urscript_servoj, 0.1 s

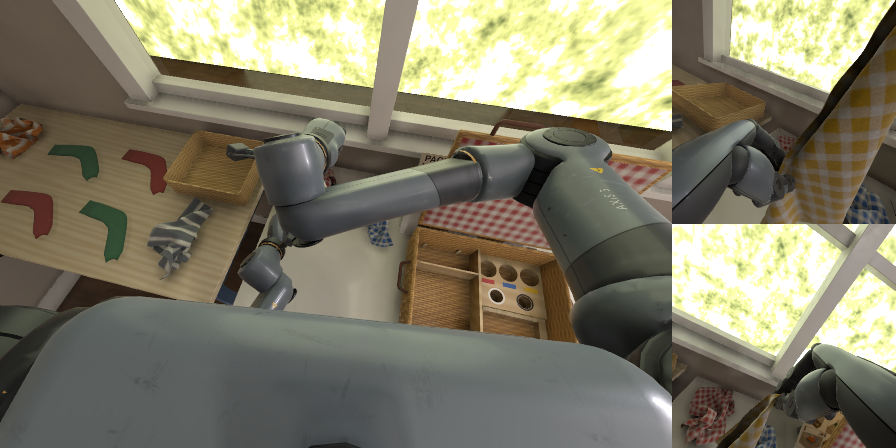R joints 69 26 -81 125 22 -114 121, 457 76 1212, 28 7 -96, 92 -31 25, 0, tips 16 46 122, 24 53 126, 6 47 123, -14 43 56. L joints -33 10 -26 107 -41 -19 107, 438 134 959, 50 -59 -63, -76 -64 0, 0, tips 17 -40 123, 24 -56 125, 6 -54 124, -14 -43 57. Torso joints 867. Base. Head 6 63. Camera 113 5 1601, 45 5 -89, 10 -99 0
servoj([1.2125, 0.4529, -1.4140, 2.1798, 0.3786, -1.9925, 2.1128]) # right
rq_move(255) # right
set_thumb([0.016, 0.046, 0.122]) # right
set_index([0.024, 0.053, 0.126]) # right
set_middle([0.006, 0.047, 0.123]) # right
set_ring([-0.014, 0.043, 0.056]) # right
servoj([-0.5686, 0.1818, -0.4544, 1.8745, -0.7125, -0.3304, 1.8698]) # left
rq_move(255) # left
set_thumb([0.017, -0.040, 0.123]) # left
set_index([0.024, -0.056, 0.125]) # left
set_middle([0.006, -0.054, 0.124]) # left
set_ring([-0.014, -0.043, 0.057]) # left
set_torso([0.867])
set_base([0.000, 0.000, 0.0000])
set_head([0.1008, 1.0979])

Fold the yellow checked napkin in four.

servoj([1.2003, 0.5050, -1.4422, 2.2231, 0.3401, -1.9376, 2.0922]) # right
set_thumb([0.022, 0.076, 0.106]) # right
set_index([0.022, 0.031, 0.116]) # right
set_middle([0.006, 0.033, 0.115]) # right
set_ring([-0.013, 0.042, 0.057]) # right
servoj([-0.5178, 0.3910, -0.4945, 1.9482, -0.5563, -0.3798, 1.8441]) # left
set_thumb([0.019, -0.056, 0.116]) # left
set_index([0.023, -0.047, 0.121]) # left
set_middle([0.006, -0.047, 0.120]) # left
set_ring([-0.013, -0.042, 0.057]) # left
set_base([0.000, 0.000, -0.0001])
